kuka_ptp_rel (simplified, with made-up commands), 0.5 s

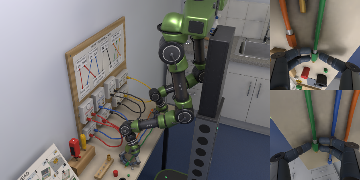R joints -33 -19 92 8 -105 42, 235 -152 854, 16 -27 -95, 98 -4 17, 17, tips 0 -17 128, 12 17 130, -12 17 130. L joints 19 -20 92 -22 -97 -13, 259 352 854, 18 25 -95, -98 4 -17, 18, tips 0 17 128, 12 -17 130, -12 -17 131. Torso joints 841. Base. Camera -260 1354 2106, 36 -76 -54, -91 -42 -1

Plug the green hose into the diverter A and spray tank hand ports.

R: PTP_REL {A1 -0.12, A2 0.20, A3 -0.77, A4 0.05, A5 0.56, A6 0.04}
R: GRIP(8.7)
R: SET_thumb({thumb_x 0.0, thumb_y 3.5, thumb_z -3.4})
R: SET_index({index_x 0.0, index_y -3.1, index_z -1.8})
R: SET_middle({middle_x 0.0, middle_y -3.3, middle_z -1.4})
L: PTP_REL {A1 0.02, A2 0.17, A3 -0.78, A4 0.02, A5 0.56, A6 0.20}
L: GRIP(8.8)
L: SET_thumb({thumb_x 0.0, thumb_y -3.9, thumb_z -2.4})
L: SET_index({index_x 0.0, index_y 3.0, index_z -0.7})
L: SET_middle({middle_x 0.0, middle_y 4.4, middle_z -1.4})
